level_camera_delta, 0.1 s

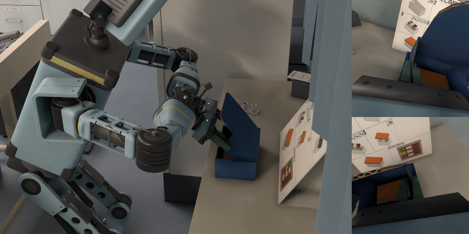R 131 960 1419, 75 64 -17, -25 4 -97, 12. L 168 975 1598, 92 37 -14, -13 -5 -99, 2. Base. Camera 1085, -2 51 86, 100 4 0

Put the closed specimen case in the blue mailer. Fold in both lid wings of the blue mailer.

R472467504495494509540 L501503500501500501502 B500500500
